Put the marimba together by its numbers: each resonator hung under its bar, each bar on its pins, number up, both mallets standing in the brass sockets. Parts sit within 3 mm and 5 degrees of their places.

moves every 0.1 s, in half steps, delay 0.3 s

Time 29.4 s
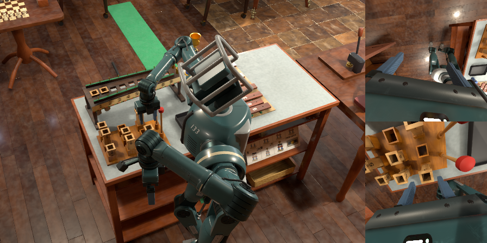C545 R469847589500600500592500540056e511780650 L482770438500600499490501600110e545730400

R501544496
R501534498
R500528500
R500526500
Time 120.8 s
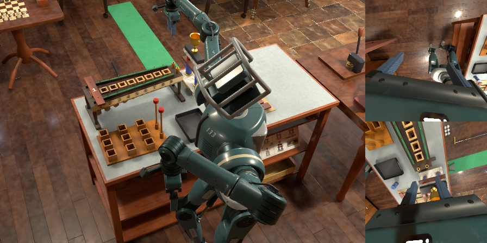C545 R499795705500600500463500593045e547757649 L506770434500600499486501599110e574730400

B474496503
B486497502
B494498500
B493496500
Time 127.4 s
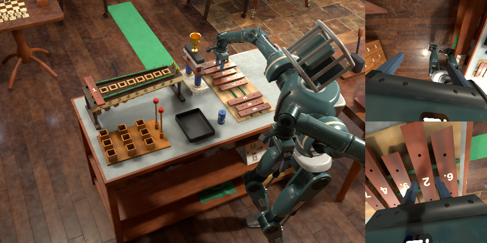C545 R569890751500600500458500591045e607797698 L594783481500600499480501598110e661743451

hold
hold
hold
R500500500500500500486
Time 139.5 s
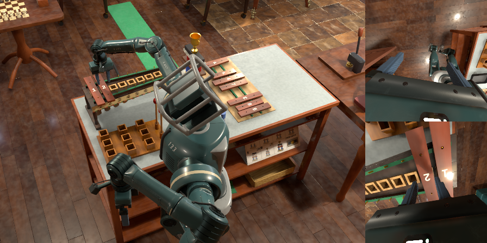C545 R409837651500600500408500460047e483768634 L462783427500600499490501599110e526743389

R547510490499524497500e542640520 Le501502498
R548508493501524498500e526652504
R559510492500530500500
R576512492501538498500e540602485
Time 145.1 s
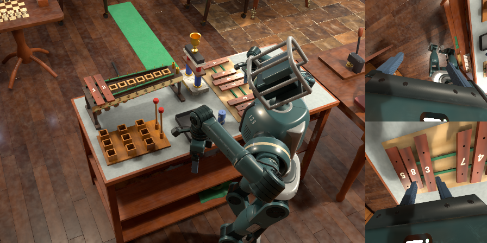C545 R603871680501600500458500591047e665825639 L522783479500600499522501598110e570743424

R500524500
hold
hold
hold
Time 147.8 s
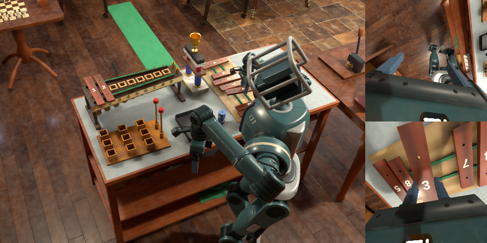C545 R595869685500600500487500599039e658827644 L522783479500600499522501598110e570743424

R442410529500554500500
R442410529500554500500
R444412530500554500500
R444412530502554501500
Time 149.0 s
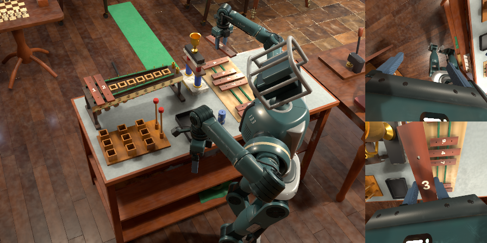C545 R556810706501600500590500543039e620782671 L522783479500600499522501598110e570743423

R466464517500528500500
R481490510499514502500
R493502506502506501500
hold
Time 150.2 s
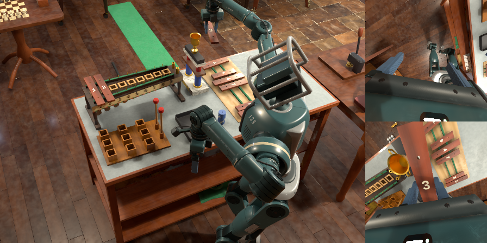C545 R546799710500600500599500515039e603766667 L522783479500600499522501598110e570743423

B529529522
B532532524
B533532525
B531531524
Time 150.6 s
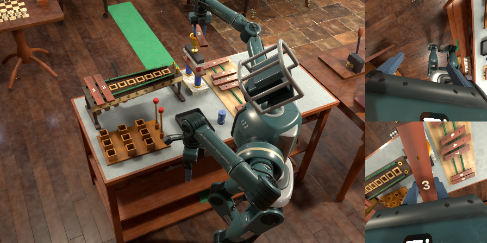C545 R524799698500600500598500521039e583766659 L513783466500600499516501599110e564743413

B527528522
B523523518
B517516513
B509508507
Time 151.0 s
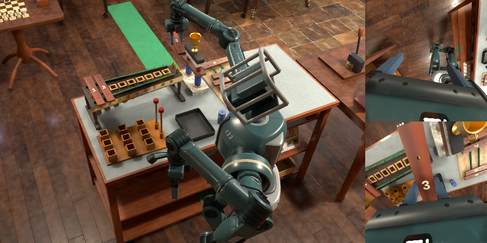C545 R495799681501600501596499528039e558766646 L501783448500600499509501600110e557743399

B505502503
B512500506
B526500513
B541501520
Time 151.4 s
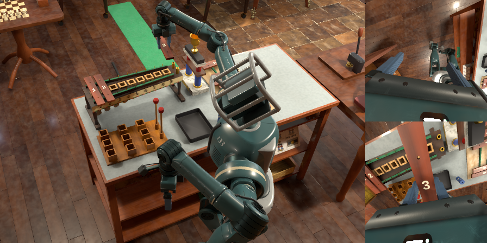C545 R485799674500600501595499531039e549766641 L498783442500600499506501600110e554743395

B552502525
B557503528
B556503528
B552502526
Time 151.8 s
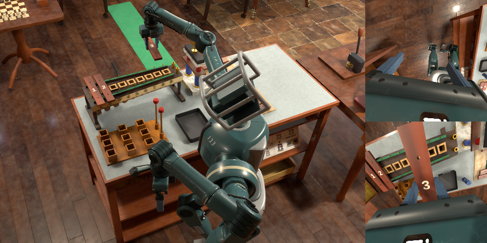C545 R460799670500600500593500536039e525766640 L486783438500600499501501600110e545743394

B543501521
B531501515
B516501508
hold
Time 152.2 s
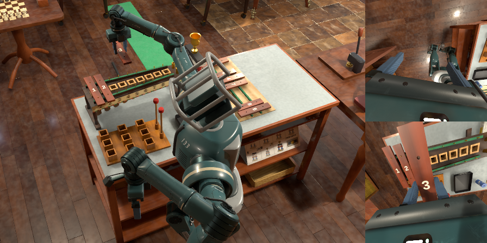C545 R422799659501600501590499544039e492766636 L467783431501600499492501600110e531743392

hold
hold
hold
hold
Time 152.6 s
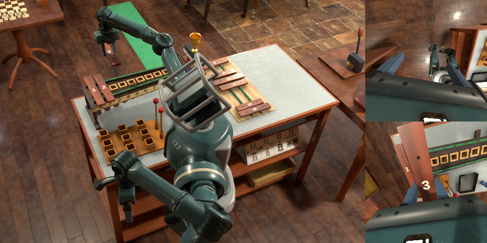C545 R419798658500600500590500544039e486766635 L466783430500600499491501600110e528743392

hold
hold
hold
hold
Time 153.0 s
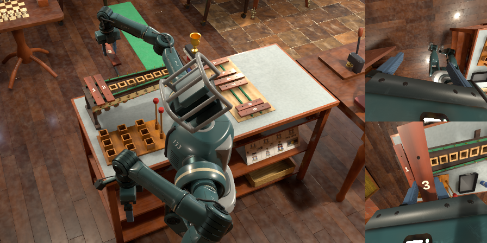C545 R419799658500600500590500544039e487766635 L466783430500600499491501600110e529743392

R498520499
R498546499
R497576501
R497598501
R496610500
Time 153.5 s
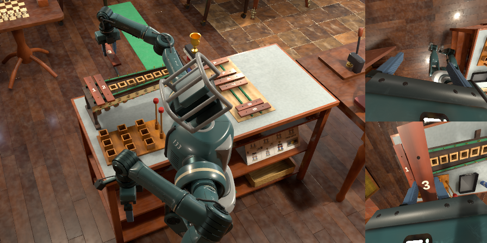C545 R419802658500600501590500544039e488768636 L466783430500600499491501600110e529743392

R496610500
R496606499
R496596499499498502500
R498568499
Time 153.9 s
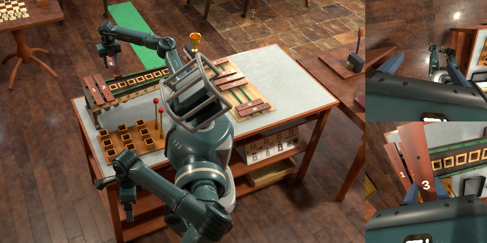C545 R418824658500600500590499544039e490776639 L466783430500600499491501600110e529743392

R500540500500500500500
R500518500
hold
hold
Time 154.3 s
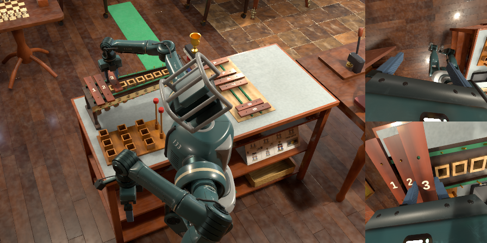C545 R418842658500600500589500545039e490780640 L466783430500600499491501600110e529743392

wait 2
R503506497
R504512495502500501500
R503514497
R501512498
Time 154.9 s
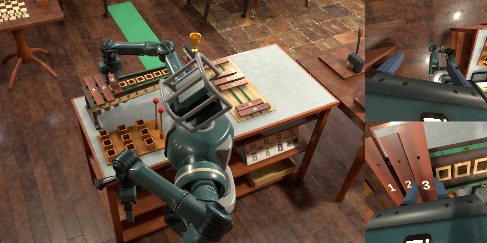C545 R418844658500600500589500545039e490780640 L466783430500600499491501600110e528743392

R500512500
R499512502e497490497
R499514502
R500514500
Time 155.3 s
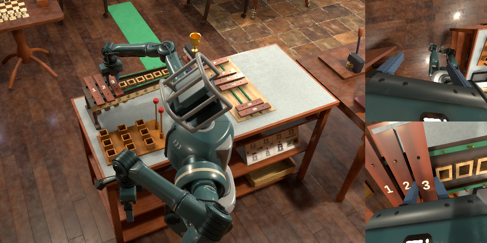C545 R418847657500600501589500545039e491781640 L466783430500600499491501600110e528743392

R502514501
R500510500
hold
hold
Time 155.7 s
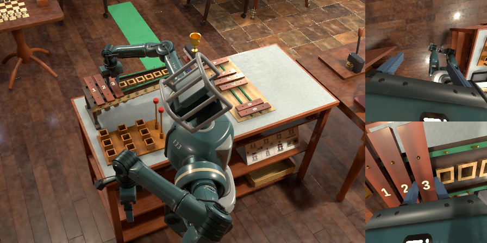C545 R418851657500600501589500545039e490780640 L466783430500600499491501600110e529743392

R500502500500500500510
R500502500500500500503
hold
hold
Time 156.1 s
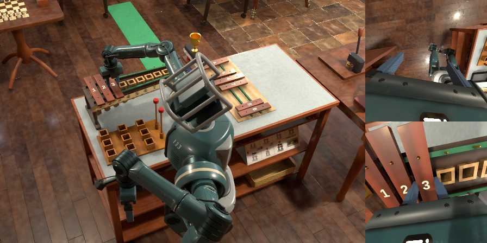C545 R418851657500600501589500545041e490780640 L466783430500600499491501600110e529743392

R500486500
R502460501
R502428501
R500398500
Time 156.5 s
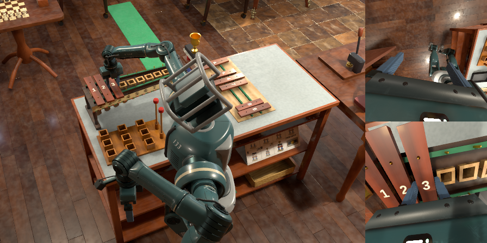C545 R418850657500600501589500545042e490780640 L466783430500600499491501600110e529743392

R500382500500500500506
R500376500
R500378500
R503384499
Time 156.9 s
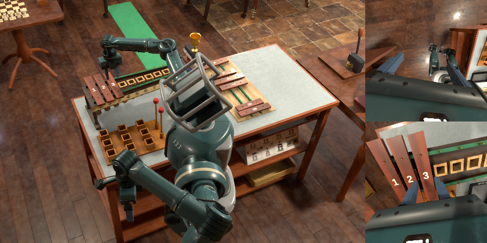C545 R418826658499600501589500545047e492775639 L466783430500600499491501600110e529743392

R503404499
R500434500
R499466502
R500488500
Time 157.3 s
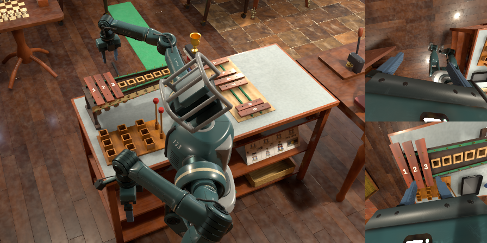C545 R418802657499600501589500545048e489765635 L466783430500600499491501600110e528743392

hold
hold
B499500500
B492500496
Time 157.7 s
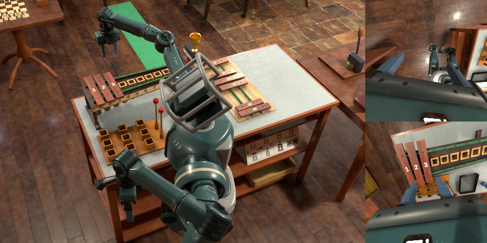C545 R418800658500600501589500545048e488762634 L466783430500600499491501600110e529743392

B478500489
B464500482
B452500476
B445500473
R500500500 B443500472
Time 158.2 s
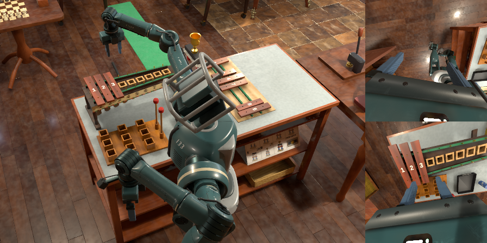C545 R431800662500600501591500542048e500762636 L471783433501600499494501600110e533743393

B446500473
B453501476
B464501482
B478500489
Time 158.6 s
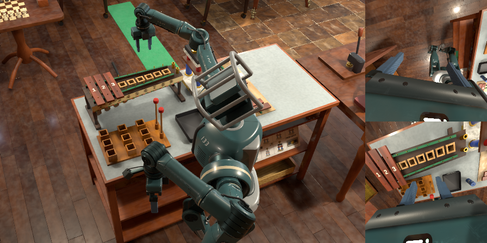C545 R470800671500600501594500534048e536762640 L491783440500600499503501600110e548743395

B491499495
B496495496
B491489492
B481482486
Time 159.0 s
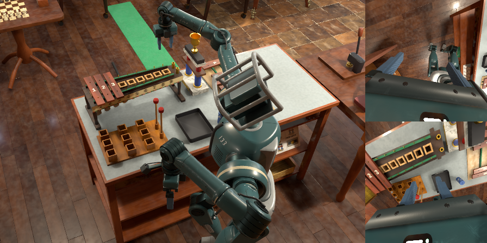C545 R487799674499600501595500531048e552762641 L499783443500600499507501600110e555743395

B473476481
B469471477
B467469475
B466469475
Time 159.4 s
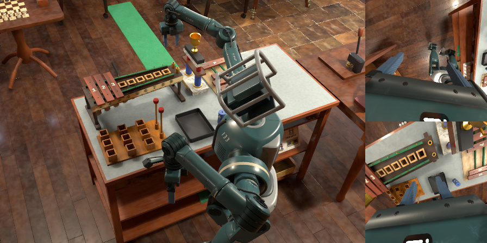C545 R501800684500600501596500527048e565762648 L504783452500600499511501599110e558743403

B468471476
B472474479
B478479483
B484485488
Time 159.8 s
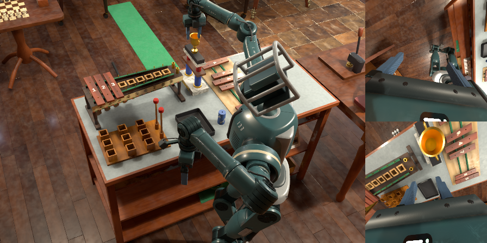C545 R531800702500600501598500519048e591762661 L516783471500600499518501598110e565743417

B492492493
hold
hold
hold
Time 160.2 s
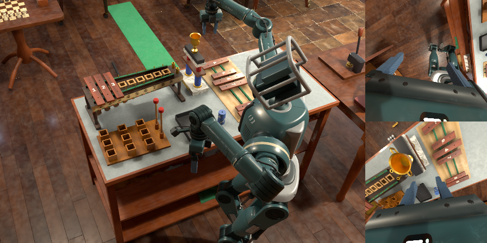C545 R547800711500600501599500516048e605762667 L522783480500600499522501597110e570743424

hold
hold
hold
hold
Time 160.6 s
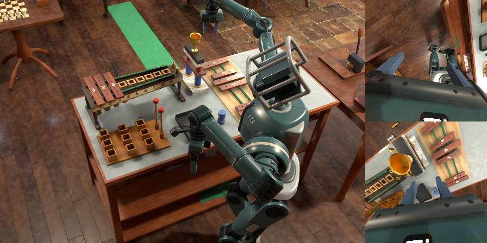C545 R546800710500600501599500516048e605762667 L521783479500600499522501597110e569743424

hold
hold
R506490502500506500500
R513484505500514500500
R524512509500520500500
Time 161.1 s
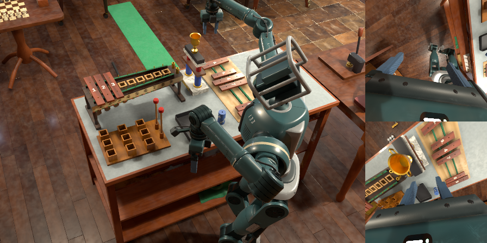C545 R546800710500600501599500516048e605762667 L521783480500600499522501597110e569743424

R537552514500528500500
R544584519500538500500
R548604520500546500500
R548612520500548500500
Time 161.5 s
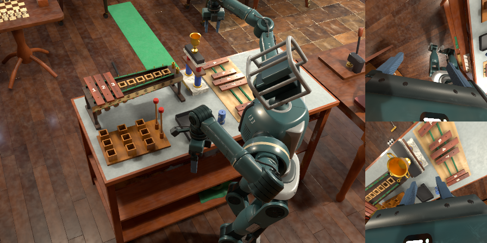C545 R550801712500600501600500503048e610766668 L521783479500600499522501597110e569743424

R546612520498548499500
R546612520498548499500
R547612518500546500500
R547612518500548500500e531586492
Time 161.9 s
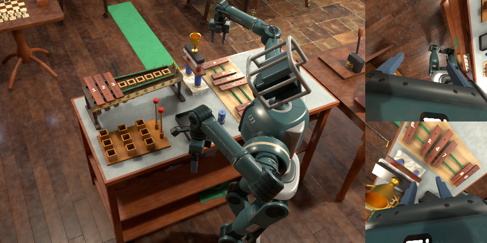C545 R561824716500600501595500469048e621782671 L522783480500600499522501597110e569743424

R547612518500548500500e528564489
R548610520500548500500e525556486
R546610520500548500500e515548489
R540608518500546500500
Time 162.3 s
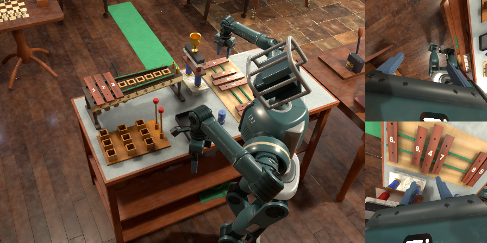C545 R571849720500600500577500436048e628800670 L522783480500600499522501597110e569743424

R533600515502540501500
R521574508502526501500
R507546503500510500500
R500520500500502500500
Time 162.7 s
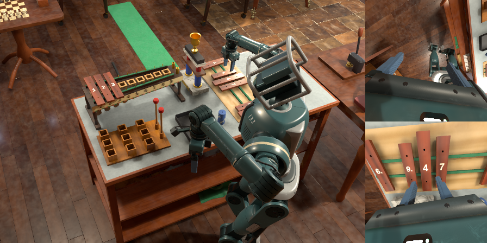C545 R581874724500600500550500413048e630810668 L521783480500600499522501597110e569743424

R498506499
hold
hold
hold
